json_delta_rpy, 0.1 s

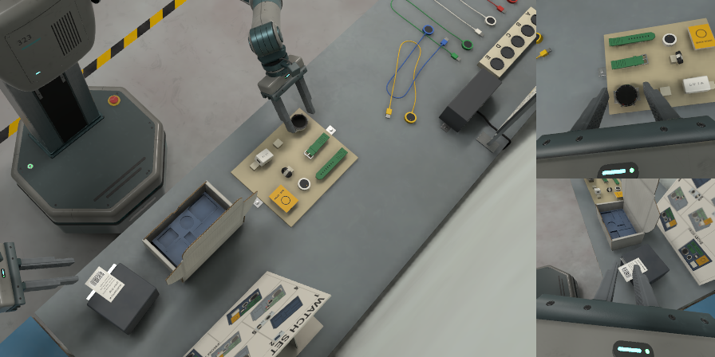R 584 -332 164, 34 66 -67, 89 -46 0, 30. L 652 365 42, 59 1 -81, 2 -100 0, 71. Base. Camera 1005 -297 1395, -20 32 -93, 72 69 8

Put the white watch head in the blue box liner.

{"left": {"position": {"x": -0.3, "y": 0.0, "z": -1.2}}}
